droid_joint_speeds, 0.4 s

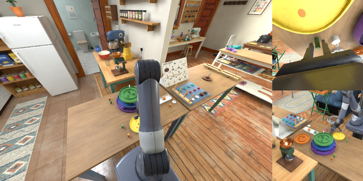R joints 22 43 121 -90 25 146, 343 -216 32, 7 -49 -87, 99 15 -1, 30. Torso joints 516. Base. Head -30 42. Camera 14 112 749, 64 -37 -67, -49 -87 0

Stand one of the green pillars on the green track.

[0.00, 0.01, 0.00, -0.01, 0.00, 0.02, 0.99, 0.000, 0.000, 0.000, 0.000, 0.00, 0.00]
